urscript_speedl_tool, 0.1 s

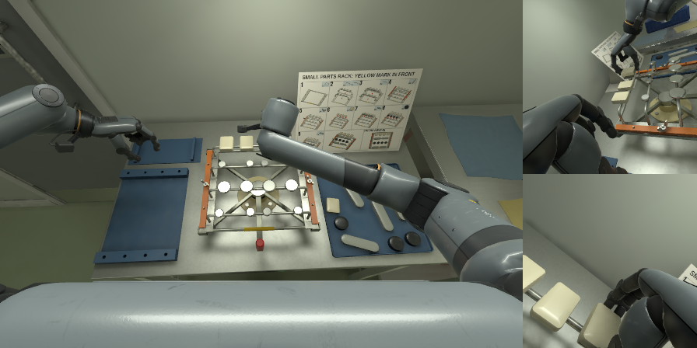R 21 575 472, 0 100 -1, -4 1 100, 50, tips 16 11 123, 26 77 125, 6 77 124, -13 41 58. L -323 522 376, 23 97 -12, -76 11 -64, 24, tips 17 -18 124, 26 -74 125, 6 -44 75, -13 -40 66. Base. Head 0 60. Camera 753, 0 87 50, 100 0 0

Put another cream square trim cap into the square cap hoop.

speedl(in_tool([-0.002, 0.002, 0.025, -0.04, -0.05, 0.00]), a=5) # right
rq_move(162) # right
set_thumb([0.000, 0.000, 0.000]) # right
set_index([0.000, 0.000, 0.000]) # right
set_middle([0.000, 0.000, 0.000]) # right
set_ring([0.000, 0.000, 0.000]) # right
speedl(in_tool([0.000, 0.000, 0.000, 0.00, 0.00, 0.00]), a=5) # left
rq_move(191) # left
set_thumb([0.000, 0.000, 0.000]) # left
set_index([0.000, 0.000, 0.000]) # left
set_middle([0.000, 0.000, 0.000]) # left
set_ring([0.000, 0.000, 0.000]) # left
set_base([0.000, 0.000, 0.00])
set_head([0.00, 0.00])
